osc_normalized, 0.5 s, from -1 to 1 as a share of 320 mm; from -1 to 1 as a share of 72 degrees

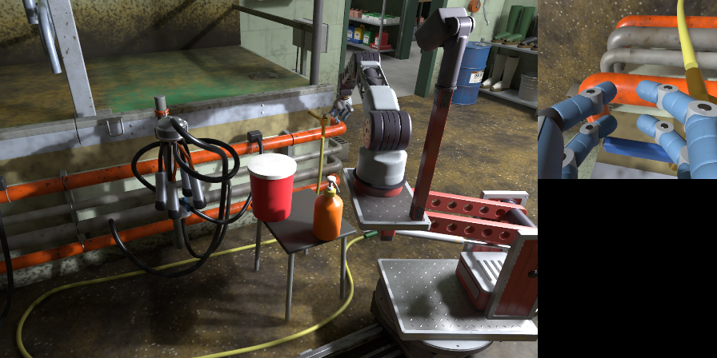R 311 -863 700, 1 -42 -91, 89 41 -18, 17, tips 18 -17 147, 18 16 147, -18 17 147, -18 -18 147. Base. Camera 671 1151 1462, 1 -87 -50, -100 -1 0

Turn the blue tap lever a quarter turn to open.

[-0.074, 0.148, 0.204, 0.000, 0.008, 0.001, 0.11, 0.000, -0.054, 0.000, 0.000, 0.054, 0.000, 0.000, 0.064, 0.000, 0.000, -0.064, 0.003, 0.000, 0.000, 0.000]
